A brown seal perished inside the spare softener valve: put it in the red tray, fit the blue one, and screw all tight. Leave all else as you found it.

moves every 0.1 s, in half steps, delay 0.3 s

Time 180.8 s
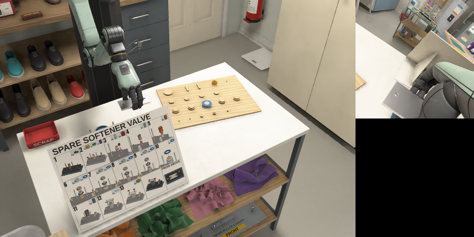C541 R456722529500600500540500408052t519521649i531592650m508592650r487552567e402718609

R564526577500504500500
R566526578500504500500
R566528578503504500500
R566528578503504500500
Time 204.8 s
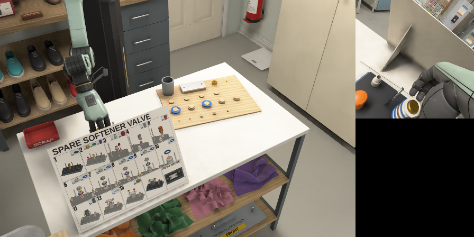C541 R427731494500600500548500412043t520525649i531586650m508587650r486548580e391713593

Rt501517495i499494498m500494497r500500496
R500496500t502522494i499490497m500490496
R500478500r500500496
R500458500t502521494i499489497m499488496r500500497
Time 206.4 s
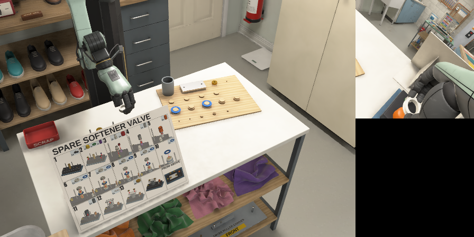C541 R447721519500600500564500423031t519531648i531580650m509582650r486551568e397716600

R561540577500482500500t502518495i498492498m500490497
R560540576501482498500t502516496i499493498m500492497
R560538576501482498500t502518496i499492498m500491497
R560538576501482498500t502520495i499491498m500490497
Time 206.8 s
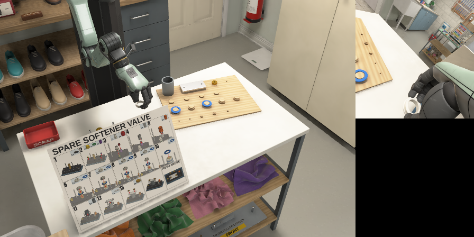C541 R461729537499600499574500433031t519531648i531580650m508582650r486552567e398720612

R561538577501482498500t502522494i498490497m500489496
R561540577501482498500
R558538572501482498500m499489496
R553534565501484498500
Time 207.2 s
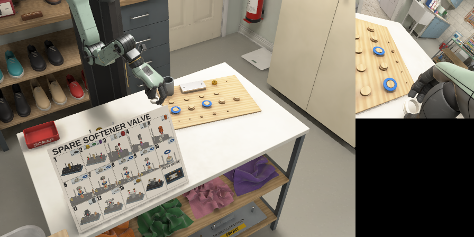C541 R475738554499600499583500444031t519531648i531580650m508582650r486552567e398723622

R541526551501488498500
R528518535501492498500
R513508518t502518495i499492498m500491497
Rt502516496i499493498m500492497
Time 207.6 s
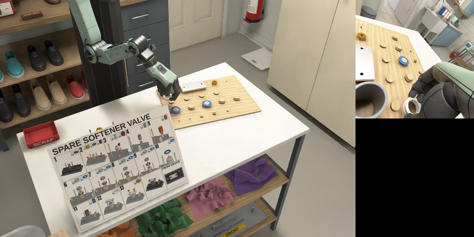C541 R487746569500600500589500455031t519531648i530580649m508582649r486552567e399725628

Rt502515497i499494499m500492498
hold
R500504500
R500520503
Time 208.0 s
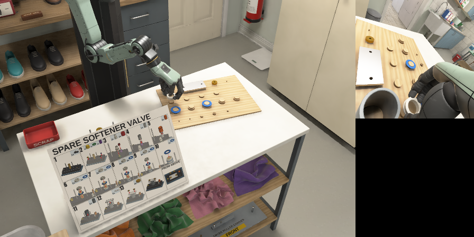C541 R490748573500600500590500457031t520531648i530580649m508582649r486552567e399725630

R500534503
R499534502
R499524502t501511498i500495499m500494498
R500514500t500504499i500498499m500498499
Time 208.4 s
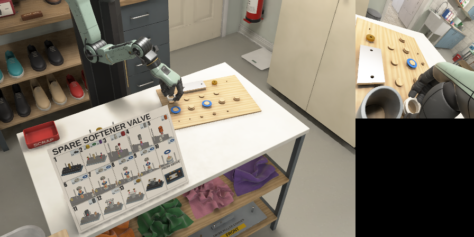C541 R490751573500600500590500457031t520531649i530581650m508582650r486552567e398725630

Rt500499500i500501500m500501500
R500500500
Ri500501500m500501500
Rt500499500i500501500m500501500
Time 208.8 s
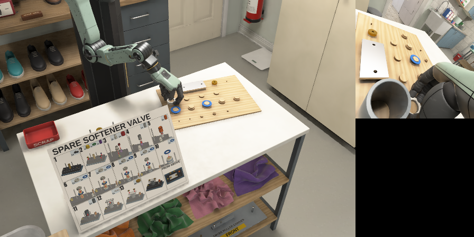C541 R490756573500600500590500457033t520530649i531581650m508582650r486552567e396726632

Rt500497500i500503500m500503500
Rt500493500i500507500m500507500r500499504
R500498500m500506500r500499506
R500482500t500496500m500503500r500499507
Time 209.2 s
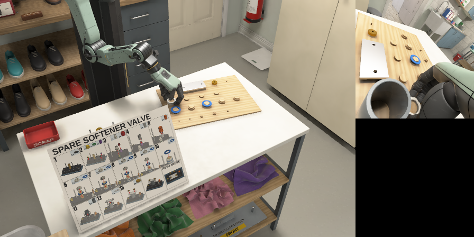C541 R490756573500600500590500457036t520529649i531583650m508584650r486552567e396726632

R500464500r500499507
R500448500r500499506
R500436500r500498505
R500432500
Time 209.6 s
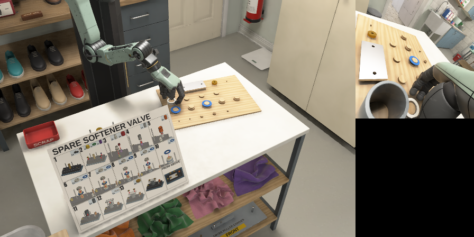C541 R490753573500600500590500457048t520522649i531589650m508590650r486550574e397726632

R498434496t500499500i500502500m500502500
R483440476502504501500t500498500i500503500m500503500
R464448456502510501500i500502500
R450460437500514500500
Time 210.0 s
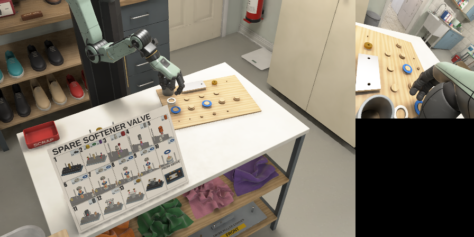C541 R490739573501600500590499457048t520522649i531590650m508590650r487548579e400724629

R442474425499514502500
R437480422500514503500
R437482422502514501500
R438482420500514500500
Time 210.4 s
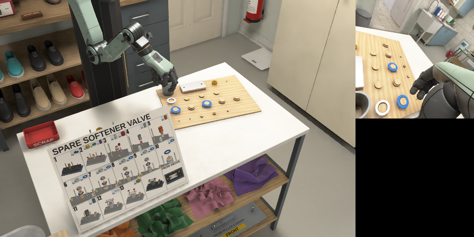C541 R481729562501600500587499450053t519521649i531592650m508593650r487548579e403722623

R437482422499514502500
R437482422499516502500
R437480422499516502500
R437482422499514502500
